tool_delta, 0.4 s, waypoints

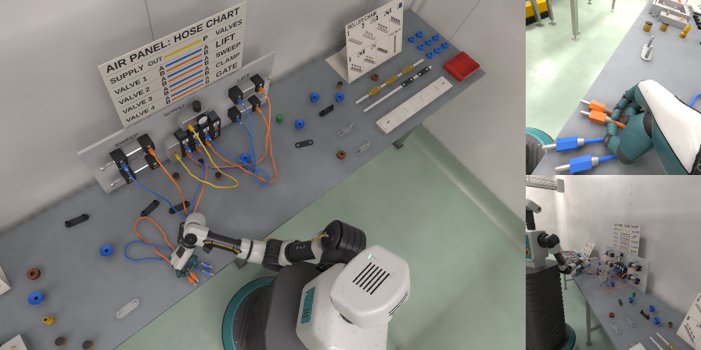R -123 1443 254, 25 91 -31, -76 -1 -65, 0, tips 18 36 106, 19 52 108, 7 44 67, -10 40 59, -21 40 54. Base. Camera 2301, 10 90 43, 99 -11 0

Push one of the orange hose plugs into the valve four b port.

R510499477501500500501t501512494i503487491m500501497r500501499l500501498 B500500500
